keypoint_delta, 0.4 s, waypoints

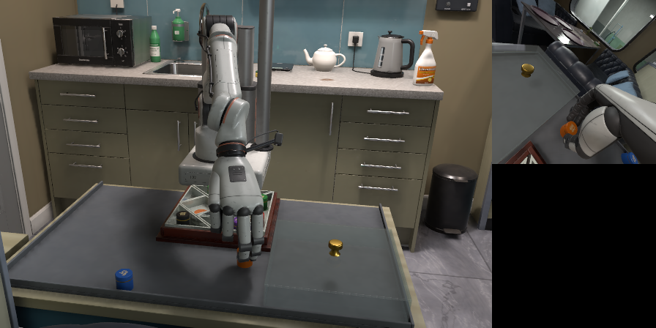R 9 523 869, 0 100 0, 16 0 -99, 27, tips 21 41 176, 34 88 178, 9 90 178, -14 57 87, -30 57 78. Base. Camera 1363, 1 36 93, 100 -2 0

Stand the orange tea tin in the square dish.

R460442580503499484498499515t501508498i499497499m500496498r500501495l499501495
